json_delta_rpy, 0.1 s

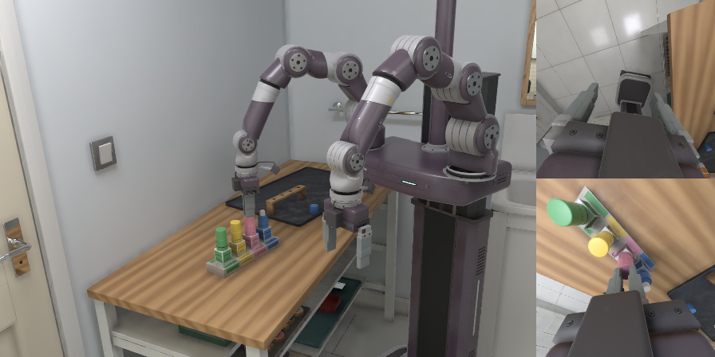R 429 -311 147, 1 -1 -100, -32 -95 0, 14. L 480 174 212, 0 0 -100, 0 -100 0, 94. Base. Camera 1182 910 742, -53 -78 -32, -82 58 -5

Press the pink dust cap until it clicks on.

{"right": {"position": {"x": -0.2, "y": 0.3, "z": -0.8}}}
